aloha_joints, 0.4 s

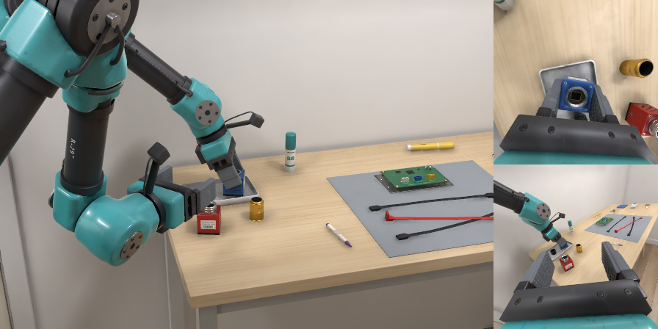R joints -20 38 145 -2 -85 -19, 538 -77 996, 92 40 -1, 40 -92 0, 80. L joints -7 54 84 -15 24 157, 780 149 847, 33 -26 -91, -62 -78 0, 45. Camera 17 -1018 1555, 51 74 -44, 83 -57 0
[-0.118, 0.946, 1.461, -0.258, 0.424, 2.745, 0.48, -0.347, 0.665, 2.536, -0.037, -1.479, -0.329, 0.85]

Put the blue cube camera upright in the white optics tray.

[-0.114, 0.955, 1.461, -0.259, 0.414, 2.743, 0.62, -0.347, 0.665, 2.535, -0.038, -1.479, -0.329, 0.85]
